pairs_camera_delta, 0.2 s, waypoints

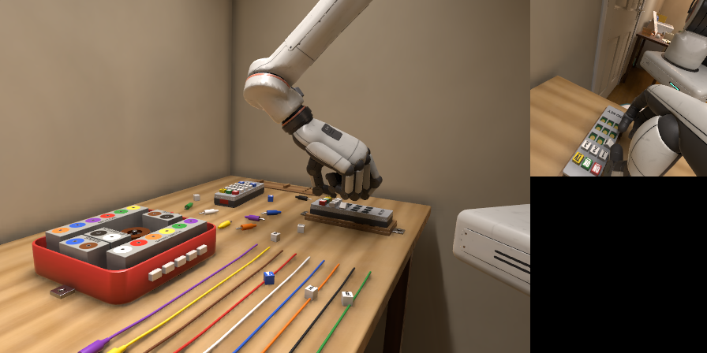R 168 49 839, 12 86 49, 91 9 -39, 12, tips 24 43 154, 25 91 157, 9 61 105, -14 57 93, -30 56 85. Base. Camera 281, 3 -98 -21

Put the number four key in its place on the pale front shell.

position x=+0 y=+0 z=+1 rotation rx=-2.8 ry=+0.6 rz=+1.6 grip=+1 thumb thumb_x=+0 thumb_y=+0 thumb_z=+0 index index_x=+0 index_y=+0 index_z=+0 middle middle_x=+0 middle_y=+1 middle_z=+0 ring ring_x=+0 ring_y=+0 ring_z=+0 little little_x=+0 little_y=+0 little_z=+0 | base forward=+0 left=+0 turn_left=+0.0
